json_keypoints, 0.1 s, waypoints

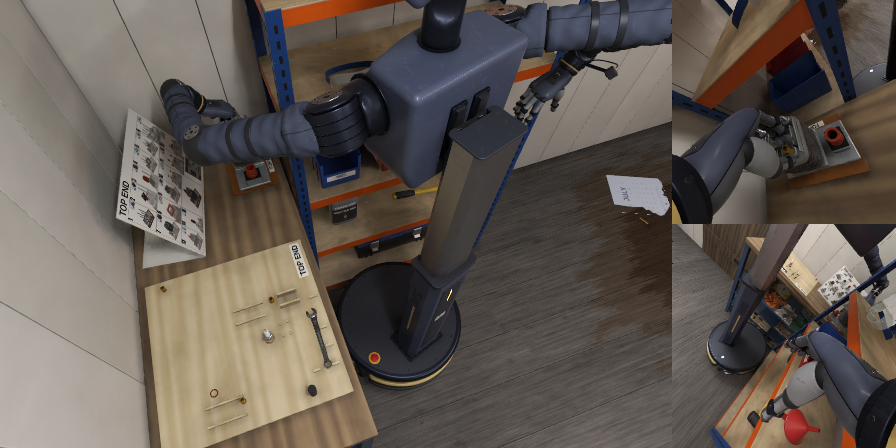R 18 -467 241, 0 0 -100, 13 99 0, 96, tips 15 -12 123, 21 106 124, 4 106 125, -13 107 122, -28 104 102. L 581 286 188, 2 0 -100, 13 99 0, 17, tips 15 -30 124, 24 -62 125, 6 -62 124, -10 -43 56, -22 -41 51. Base. Camera -428 561 1135, 46 -30 -83, -59 -81 -4
{"right": {"points": [18.1, -467.6, 361.1, 10.2, -524.5, 240.9, 25.5, -409.5, 241.4], "thumb": [15.0, -12.0, 123.1], "index": [21.1, 105.7, 124.2], "middle": [4.0, 106.2, 125.3], "ring": [-12.5, 106.7, 121.6], "little": [-28.1, 104.4, 102.2]}, "left": {"points": [578.7, 286.1, 308.3, 583.1, 304.5, 188.4, 578.4, 268.1, 188.2], "thumb": [14.8, -30.5, 124.1], "index": [23.6, -62.3, 124.6], "middle": [6.3, -62.1, 124.1], "ring": [-9.9, -42.5, 56.4], "little": [-21.7, -41.2, 51.2]}, "base": [0.0, 0.0, 0.000]}

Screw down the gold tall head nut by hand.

{"right": {"points": [17.3, -466.7, 362.1, 9.7, -523.7, 241.8, 24.4, -408.7, 242.3], "thumb": [14.9, -11.9, 123.1], "index": [21.1, 105.6, 124.3], "middle": [3.9, 106.2, 125.3]}, "left": {"points": [577.9, 288.5, 309.8, 576.7, 311.0, 189.5, 583.5, 263.5, 190.1], "thumb": [14.9, -23.1, 124.3], "index": [23.6, -67.8, 125.6], "middle": [6.3, -67.5, 125.1], "ring": [-10.0, -39.8, 58.9], "little": [-20.6, -38.4, 53.9]}, "base": [0.1, 0.2, 0.000]}
